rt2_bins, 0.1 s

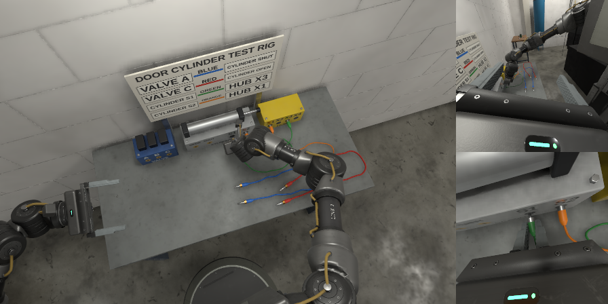R 649 -330 909, 50 -8 -86, -16 -99 0, 14. L 489 94 1282, -27 -96 -10, -91 28 -30, 110. Base. Camera 231 -115 2052, 32 -14 -94, -44 -90 -1

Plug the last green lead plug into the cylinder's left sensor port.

0 131 127 129 128 128 128 254 128 128 128 128 128 128 0 128 128 128
